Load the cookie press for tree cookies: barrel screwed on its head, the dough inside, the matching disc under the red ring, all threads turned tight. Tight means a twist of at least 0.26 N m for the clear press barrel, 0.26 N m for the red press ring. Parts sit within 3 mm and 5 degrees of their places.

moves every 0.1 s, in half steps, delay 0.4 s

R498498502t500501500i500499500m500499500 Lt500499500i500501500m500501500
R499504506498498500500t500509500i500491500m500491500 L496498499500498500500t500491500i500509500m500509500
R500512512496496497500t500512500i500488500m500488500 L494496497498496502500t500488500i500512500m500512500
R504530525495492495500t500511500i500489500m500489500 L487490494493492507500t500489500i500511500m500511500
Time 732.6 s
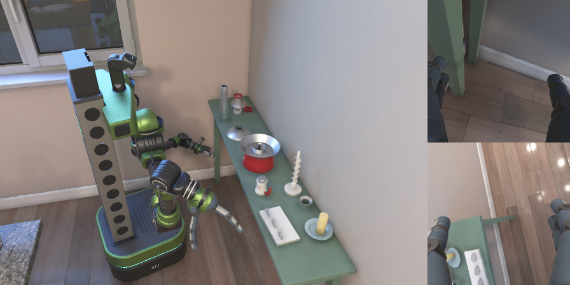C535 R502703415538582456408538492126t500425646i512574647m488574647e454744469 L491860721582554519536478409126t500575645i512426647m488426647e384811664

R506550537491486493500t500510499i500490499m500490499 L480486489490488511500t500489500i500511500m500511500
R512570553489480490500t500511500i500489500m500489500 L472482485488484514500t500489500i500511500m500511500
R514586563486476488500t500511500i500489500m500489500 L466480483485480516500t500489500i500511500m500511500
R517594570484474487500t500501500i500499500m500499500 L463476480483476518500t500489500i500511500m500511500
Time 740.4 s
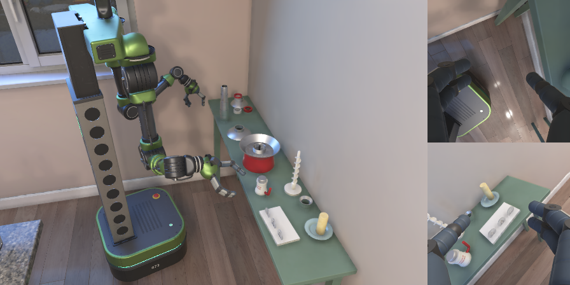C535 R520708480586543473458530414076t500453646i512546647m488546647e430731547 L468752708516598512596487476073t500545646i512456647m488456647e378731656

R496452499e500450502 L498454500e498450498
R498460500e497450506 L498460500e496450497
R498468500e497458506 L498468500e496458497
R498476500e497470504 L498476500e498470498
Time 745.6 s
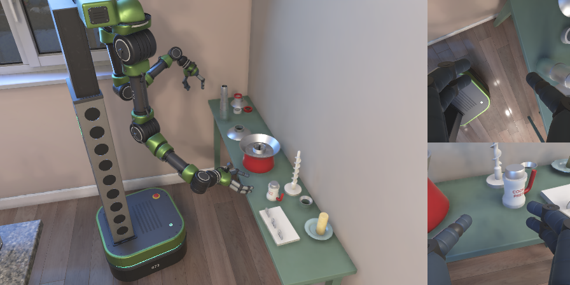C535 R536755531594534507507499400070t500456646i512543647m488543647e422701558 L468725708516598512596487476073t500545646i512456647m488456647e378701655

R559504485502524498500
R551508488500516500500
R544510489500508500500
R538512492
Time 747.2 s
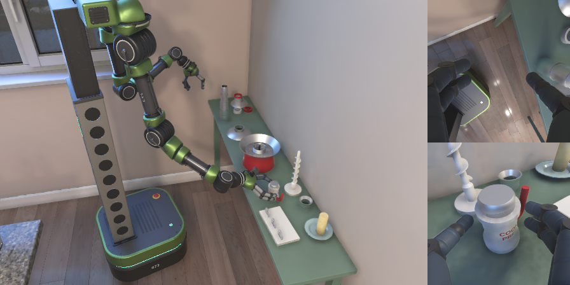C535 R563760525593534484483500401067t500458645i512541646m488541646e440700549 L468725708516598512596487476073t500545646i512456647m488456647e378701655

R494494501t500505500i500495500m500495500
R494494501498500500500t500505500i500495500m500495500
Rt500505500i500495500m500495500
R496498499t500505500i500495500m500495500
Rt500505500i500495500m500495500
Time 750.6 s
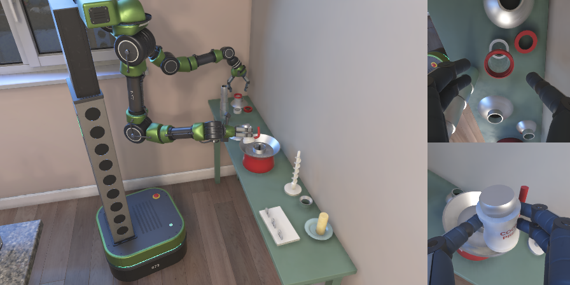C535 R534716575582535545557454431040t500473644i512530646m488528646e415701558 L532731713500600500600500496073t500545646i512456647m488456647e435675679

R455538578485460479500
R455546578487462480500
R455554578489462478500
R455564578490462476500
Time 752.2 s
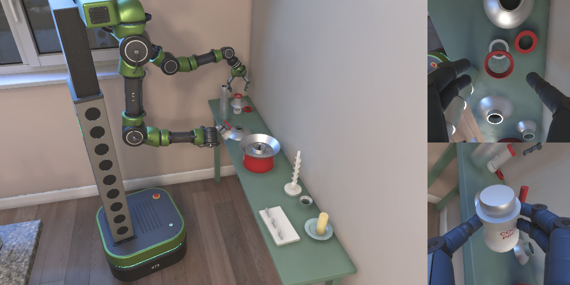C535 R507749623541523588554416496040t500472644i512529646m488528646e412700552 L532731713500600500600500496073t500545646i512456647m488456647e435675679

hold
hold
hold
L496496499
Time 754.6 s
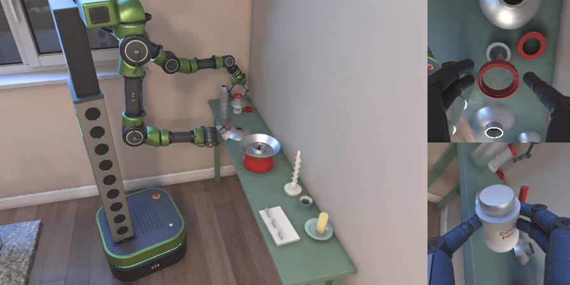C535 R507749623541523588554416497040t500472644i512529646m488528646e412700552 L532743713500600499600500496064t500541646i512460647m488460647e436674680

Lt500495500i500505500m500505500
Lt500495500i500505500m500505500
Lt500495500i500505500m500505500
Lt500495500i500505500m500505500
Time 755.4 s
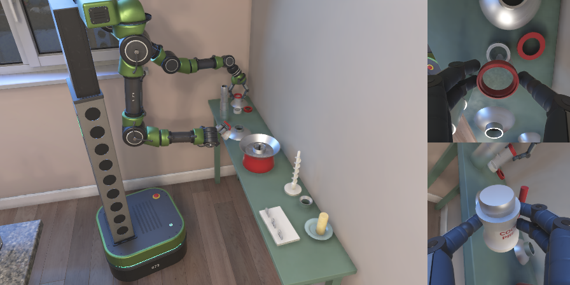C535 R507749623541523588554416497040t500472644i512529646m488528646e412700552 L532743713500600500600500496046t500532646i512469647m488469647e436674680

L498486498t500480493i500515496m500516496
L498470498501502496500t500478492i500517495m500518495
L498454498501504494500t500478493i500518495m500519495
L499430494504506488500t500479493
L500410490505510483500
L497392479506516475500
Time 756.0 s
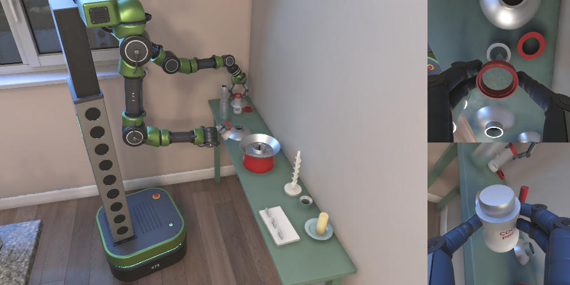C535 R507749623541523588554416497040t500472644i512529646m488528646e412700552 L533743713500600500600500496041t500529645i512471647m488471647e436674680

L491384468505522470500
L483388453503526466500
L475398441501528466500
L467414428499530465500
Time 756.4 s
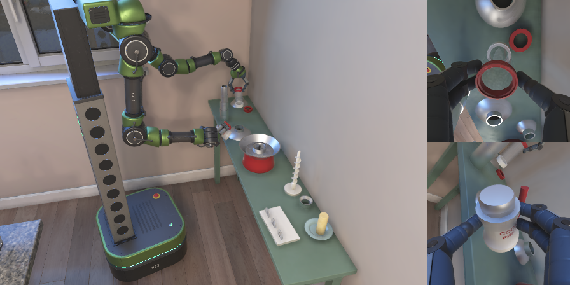C535 R507749623541523588554416497040t500472644i512529646m488528646e412700552 L533730712508600502599492491040t500528645i512471647m488471647e432678678

L458432418497532467500
L452452407493534468500
L447470400491534468500
L441486398489532468500
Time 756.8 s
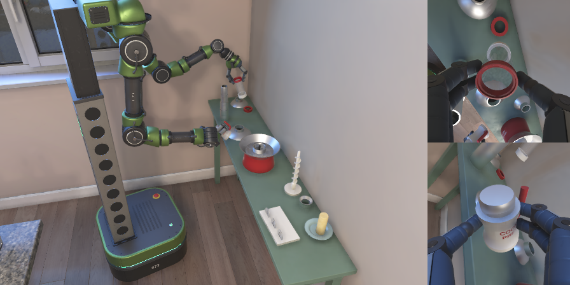C535 R506749623541523588554416497040t500472644i512529646m488528646e412700552 L531710703529596502593473475040t500528645i512471647m488471647e423685674

L433502396487530468500
Rt500530489i500472490m500473490 L423516399487526470500
L416528404487520470500
L407538412489512470500
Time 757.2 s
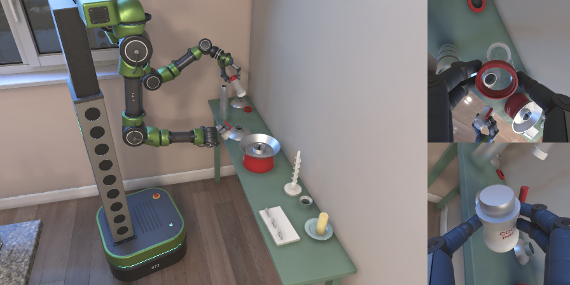C535 R507749623541523588554416497040t500472644i512529646m488528646e412700552 L523702686547588492579454459040t500528645i512471647m488471647e411693669

L399544419493506470500
L394544427497498469500
L392542428501494468500
L396534427503488466500
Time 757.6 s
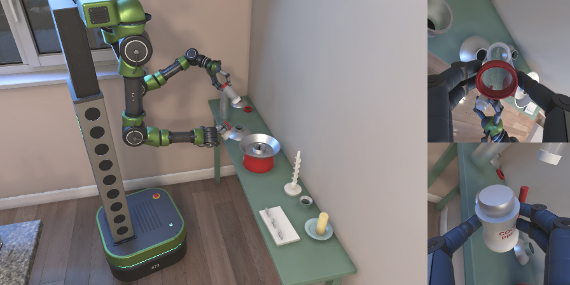C535 R507749623541523588554416497040t500472645i512529646m488527646e412700552 L511705668561576478562437452040t500528645i512471647m488471647e392700660

L403528422503484466500
L419528420500484474500
L434532421497484483500
L449540425495488493500
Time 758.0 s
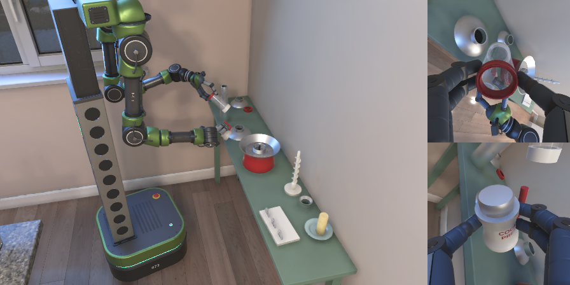C535 R506749623541523588554416497040t500471645i512528646m488527646e412700552 L493712654574563478549426453040t500528645i512471647m488471647e364701650

L458550431493492503500
L466550444493494509500
L476542458494498509500
L484528473497500508500
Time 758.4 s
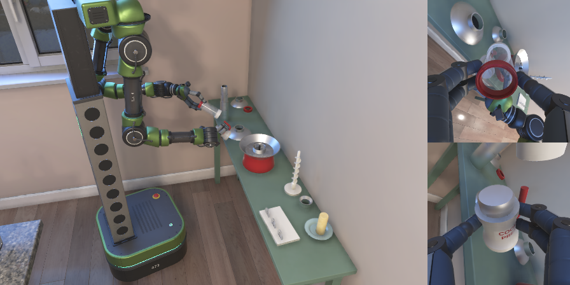C535 R506749623541523588554416497040t500471645i512528646m488527646e412700552 L479717640585551486541419458040t500528645i512471647m488471647e341695651

hold
Lt500480494i500519494
hold
L498498500
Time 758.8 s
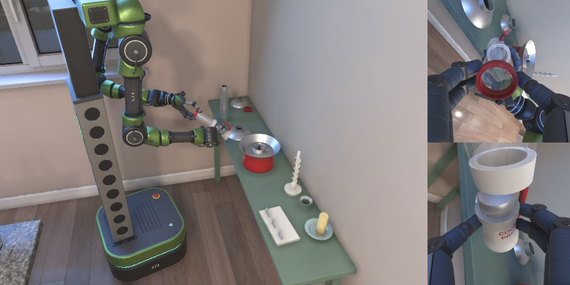C535 R506749623541523588554416497040t500471645i512528646m488527646e412700552 L474726630583554487547420462040t500528645i512471647m488471647e337693661

hold
L500498500
L502500498
L508502499502498500500
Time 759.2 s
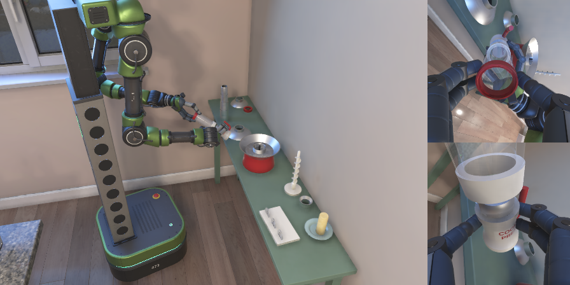C535 R506749623541523588554416497040t500471645i512528646m488527646e412700552 L474727629582555486547420463040t500528645i512472646m488471647e337693662

L512504498502498502500
L515504496502498502500
L515506496
L512508498
L511508498
L509504497
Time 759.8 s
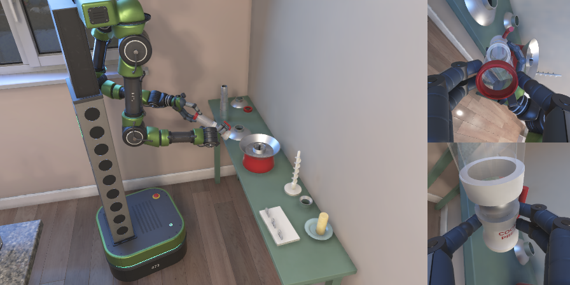C535 R506749623541523588554416497040t500471645i512528646m488527646e412700552 L475727629582556487548421462040t500528645i512472646m488471647e338694662

L507502497
L504500499506502499500
L502500498515510496500
L502500498527518494500
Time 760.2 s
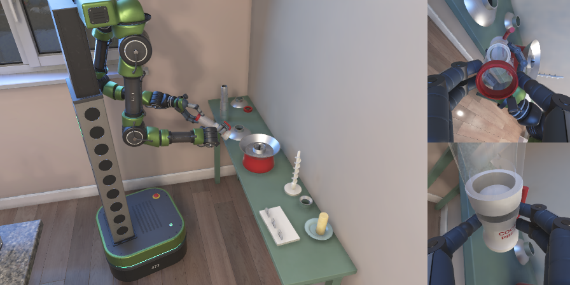C535 R506749623541523588554416497040t500471645i512528646m488527646e412700552 L478729629582556488549421462040t500528645i512472646m488471647e341695661

L500500498538526492500
L500502498548532491500
L500502498552534492500
L500502498558538491500
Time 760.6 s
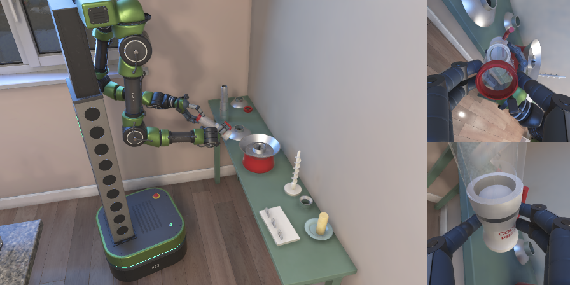C535 R507749623541523588554416497040t500471645i512528646m488527646e412700552 L479729628582556488547422459040t500528645i512472646m488471647e342695661

L498502498575550488500
L498502500594562483500
L500504500606570480500
L500506500610574481500
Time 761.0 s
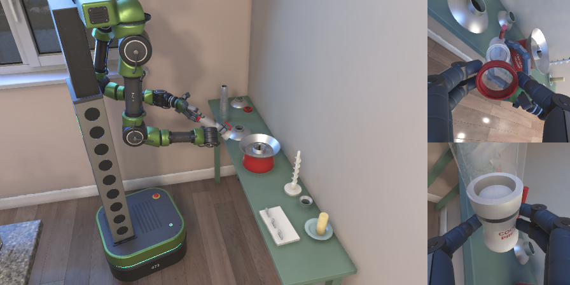C535 R507749623541523588555416496040t500471645i512528646m488527646e412700552 L479729628582556489535435433040t500528645i512472646m488471647e342695658

L500504502612574481500
L500504502612574481500
R496496499 L500502502612574481500
L500502502612572481500
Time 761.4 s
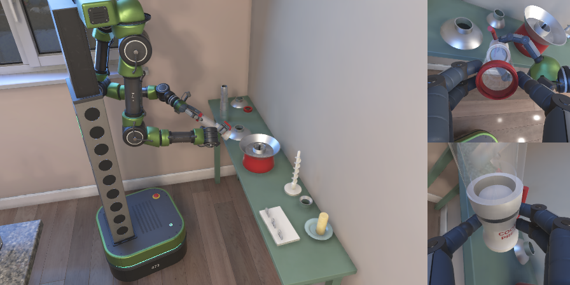C535 R507749623541523588555416497040t500471645i512528646m488527646e412700552 L478729628584554489502478403040t500528645i512472646m488471647e345697655

L499502504612572481500
L499502504612572481500
L502500502612572481500
Rt500532488i500474491 L502500502614572482500
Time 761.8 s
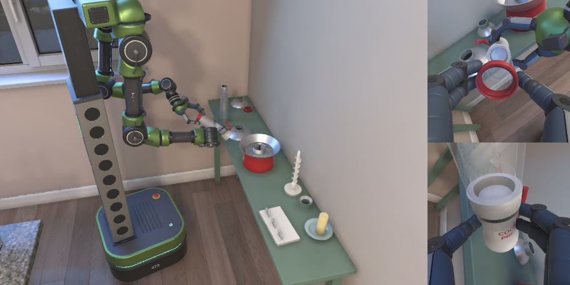C535 R507749623541523588554416497040t500471645i512528646m488527646e412700552 L478730628584552488461545420040t500528645i512472646m488471646e352699655

L502498502615574480500
L502498502613574479500
L500498500613574479500
L500498500613572479500
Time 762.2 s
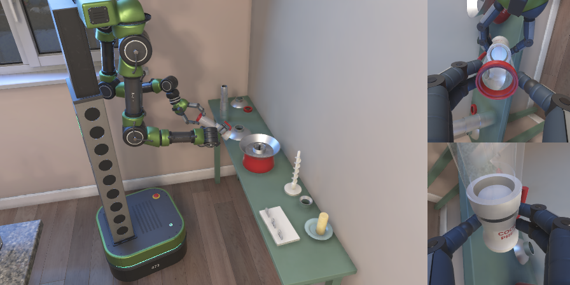C535 R507749623541523588554416497040t500471645i512528646m488527646e412700552 L478730629584552486446583488040t500528645i512472646m488471647e358700657

L500498500613572479500
L502498500613572479500
L502498500613574479500
L500498500613574479500
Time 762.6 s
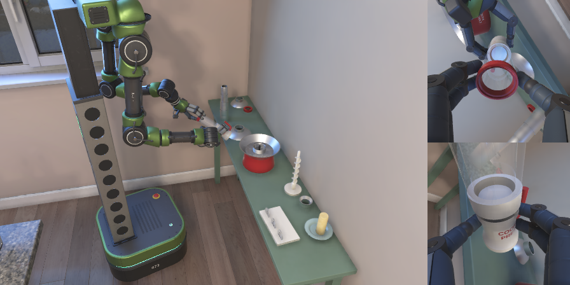C535 R507749622541523588555416497040t500471645i512528646m488527646e412700552 L478730629583553484468569564040t500528645i512472646m488471647e359700660

L500498498613574477500
L500498498613574477500
L501498496613574477500
L500498498609572479500
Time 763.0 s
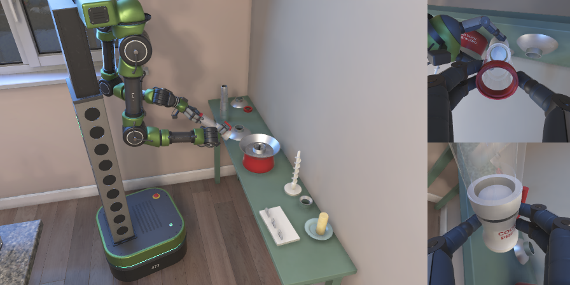C535 R507749622541523588555416496040t500471645i512528646m488527646e412700552 L479730629582555484505520598040t500528645i512472646m488471646e357699664

L499500496596562483500
L498500498581554485500
L499500496571548485500
L498502498558540489500
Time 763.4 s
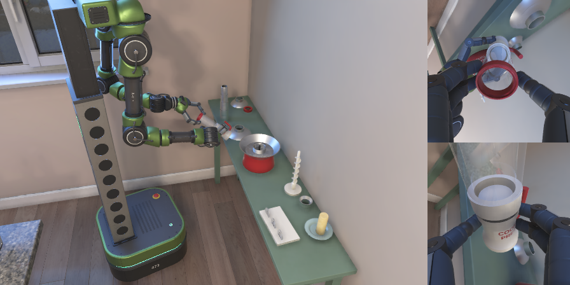C535 R507749623541523588555416496040t500471645i512528646m488527646e412700552 L479729629581556485549447569040t500528645i512472646m488471646e351697667

L498502498546530491500
L498502500529518496500
hold
hold
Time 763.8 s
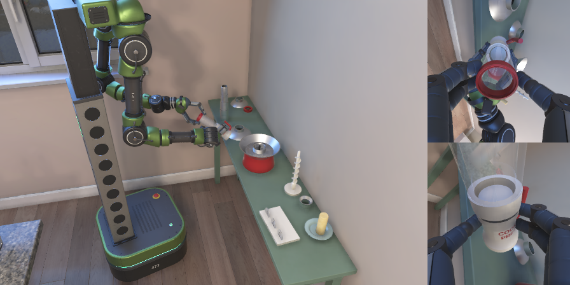C535 R507748623541523588555416496040t500471645i512528646m488527646e412700552 L479729629582556487558419512040t500528645i512472646m488471646e345696666

hold
hold
Lt500488497i500511497m500512497
Lt500498500i500502500m500502500
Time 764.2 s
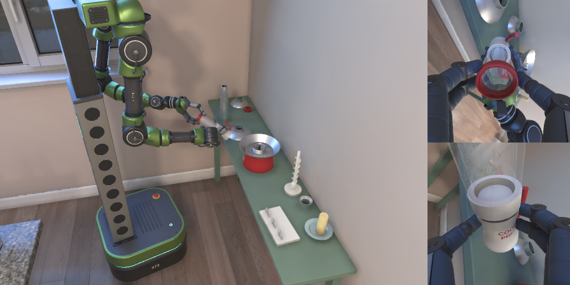C535 R507749623541523588555416497040t500471645i512528646m488527646e412700552 L479730629581557488555418486040t500528645i512472646m488471647e343695664

Lt500501500i500499500m500499500
Lt500502500i500498500m500498500
Lt500503500i500497500m500497500
L500500500496498499500t500504500i500496500m500496500
L500498500486492502500
L500498500473482504500
L498498500465476507500t500502500
L498500500460474508500
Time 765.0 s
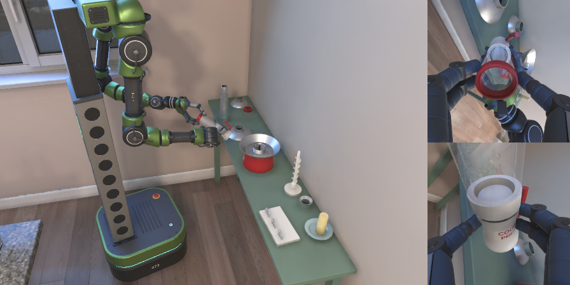C535 R507749623541523588554416497040t500471645i512528646m488527646e412700552 L479730629581557488555418486046t500531645i512469647m488468647e343695664

L498500502444464509500
L500500502421446514500
L498502502402434519500
L496504499393428522500m500501500
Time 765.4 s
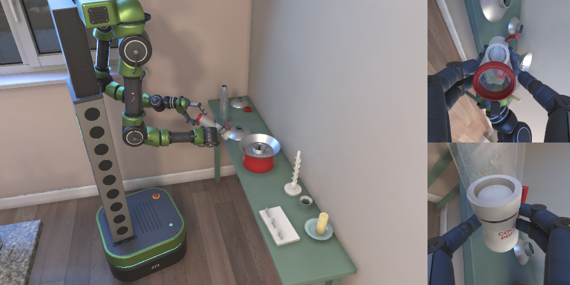C535 R507749623541523588554416497040t500471645i512528646m488527646e412700552 L479729629582556487557418502052t500534645i512466647m488465647e344696665

L496504499389426521500
L496502499389426521500
L496502499389426521500
L496502499389428521500
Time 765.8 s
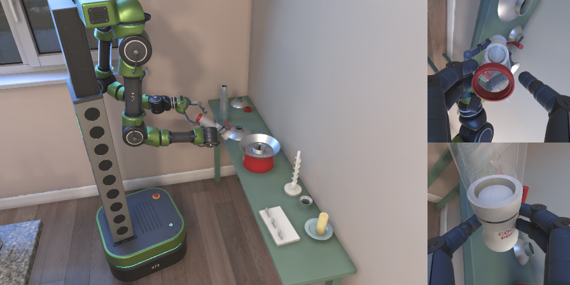C535 R507748623541523588554416497040t500471645i512528646m488527646e412700552 L480729629582556486556429543053t500535645i512466647m488464647e349697667

L496502499391428521500
L496500499391428523500
L496500497389428523500
L496500497389428521500
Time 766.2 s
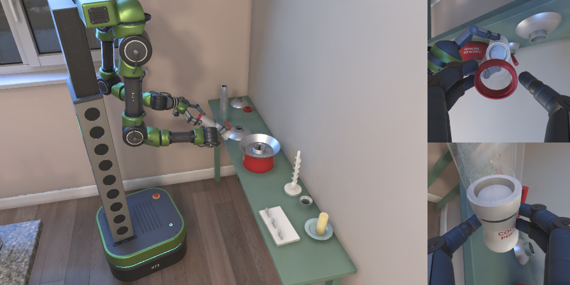C535 R507749623541523588554416497040t500471645i512528646m488527646e412700552 L479730629582554484523493597053t500535645i512466647m488465647e355699665

L498500498389428521500
L496500497389428521500
L497498495389428521500
L497498495389428521500
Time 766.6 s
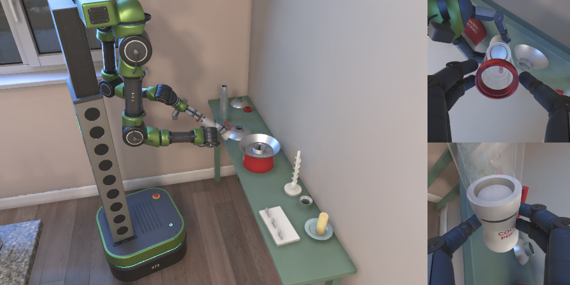C535 R507749623541523588554416497040t500471645i512528646m488527646e412700552 L479730629583553484478557579053t500535645i512466647m488465647e359700661

L499498496389428521500
L498498498390428519500
L498496498390428519500
L498496498388428519500
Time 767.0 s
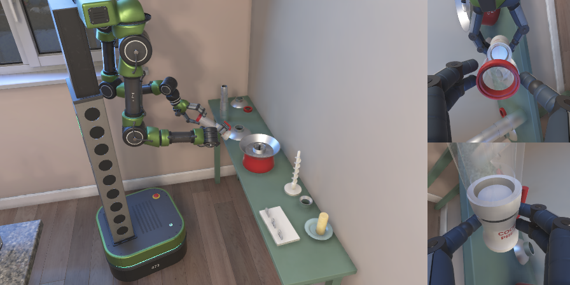C535 R507749623541523588554416497040t500471645i512528646m488527646e412700552 L479731629584552486450585519053t500535645i512466647m488465647e359700658

Rt500532487m500475491 L498496498388428519500
L498496498388428519500
L498496500390428519500
L498498500390428519500
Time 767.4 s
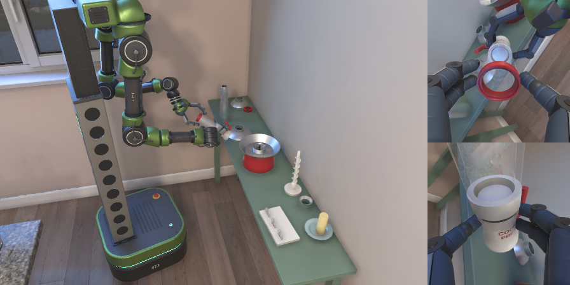C535 R507749623541523588554416497040t500471645i512528646m488527646e412700552 L479730628584553488451565441053t500535645i512466647m488465647e355699656

L498498500394430518500
L498498500400434517500
L500498502413440514500
L497500504436456510500
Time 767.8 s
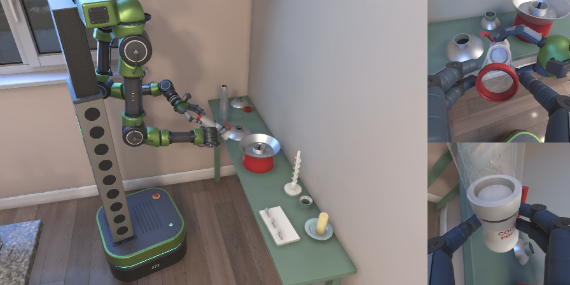C535 R507749623541523588554416497040t500471645i512528646m488527646e412700552 L479730628583555489491494401053t500535645i512466647m488465647e348698654

L498500502456470507500
L498498500469478505500
L500496500473480504500
L500498500473482504500
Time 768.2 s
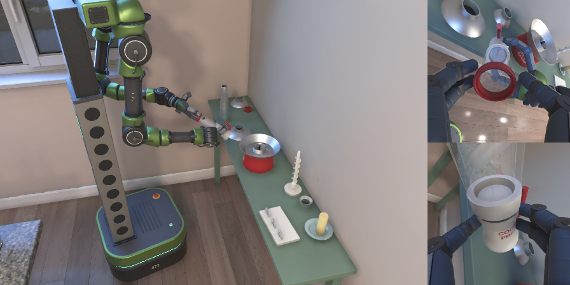C535 R507749623541523588554416497040t500471645i512528646m488527646e412700552 L479729628582556488531439428053t500535645i512466647m488465647e343696657

L500498502473482504500
L498500500479486503500
L498500500488492502500
hold
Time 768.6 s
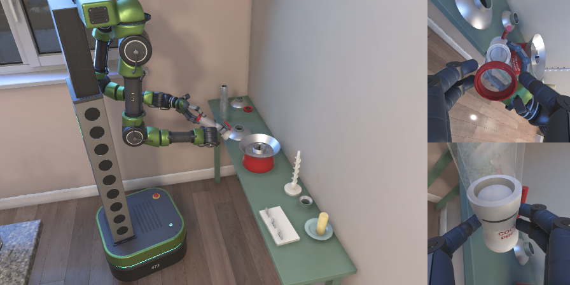C535 R507749623541523588554416497040t500471645i512528646m488527646e412700552 L479730628582556488544426448053t500535645i512466647m488465647e342695660

hold
hold
Lt500496501i500505500m500505500
L498498500
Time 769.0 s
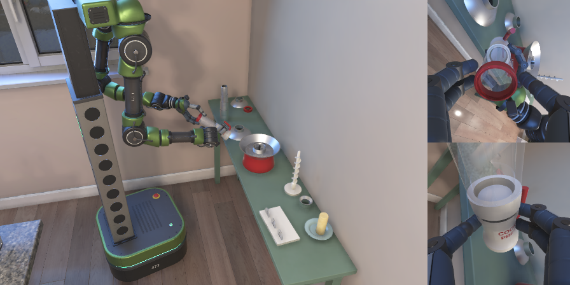C535 R507749623541523588554416497040t500471645i512528646m488527646e412700552 L479730628582556488550421465053t500535645i512466647m488465647e343695661

Lt500495500i500505500m500505500
Lt500495500i500505500m500506500
Lt500498500i500505500m500501500
Lt500494499i500504499m500505499
L498498500509506497500t500483495i500512497m500513497
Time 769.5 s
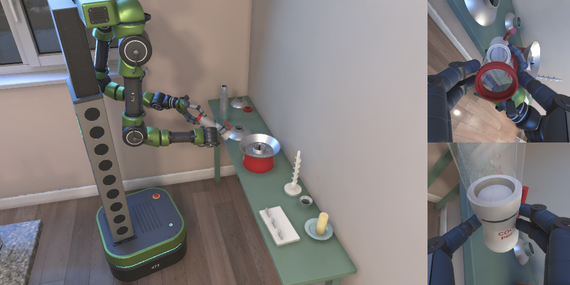C535 R507749623541523588554416497040t500471645i512528646m488527646e412700552 L479730628582556488550420466046t500532646i512469647m488468647e343695661

L498498500517512497500t500473490i500519494m500521494
L498498498527518494500t500472489i500521493m500523493
L498498498535524493500i500523493m500524493
L498498498542528492500
L496500499546530493500
L496500499546530491500
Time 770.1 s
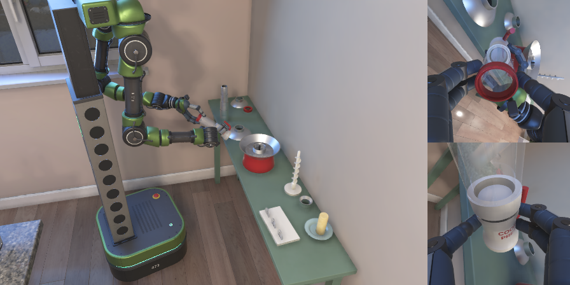C535 R507748623541523588554416497040t500471645i512528646m488527646e412700552 L479730629582556488548422461041t500528645i512471647m488470647e343695661

L496500497558540489500
L496500497581554485500
L496500499600566483500
L496502501608570481500
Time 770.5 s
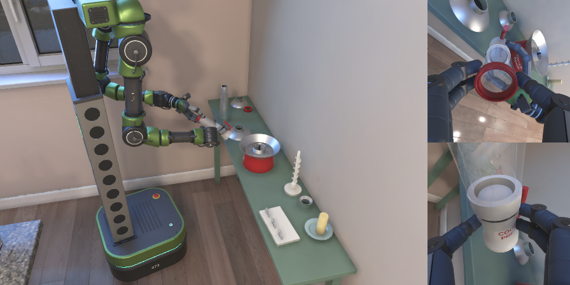C535 R507748623541523588554416497040t500471645i512528646m488527646e412700552 L479730628582556488537432437040t500528645i512471646m488470647e343696658

L498502502610572481500
L496502501610574481500
L498502502610574483500
L496502501610572483500
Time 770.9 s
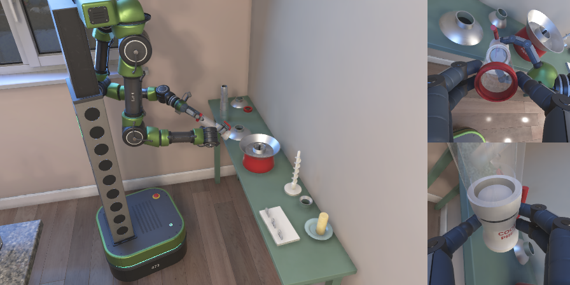C535 R506748622541523588554416497040t500471645i512528646m488527646e412700552 L479730628583554489509468406040t500528645i512471646m488470647e345697655

L498500502610572483500
L498500502610572481500
L497500504610572481500
L498498502610572481500
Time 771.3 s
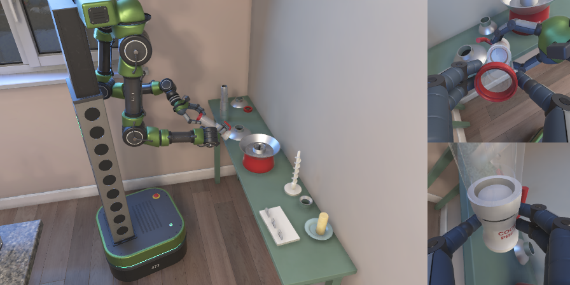C535 R507749623541523588554416497040t500471645i512528646m488527646e412700552 L479730628584553488466535413040t500528645i512471646m488470647e352699655

L498498502610570481500
L498498502611570479500
L499498504611572479500
L499496504613572479500
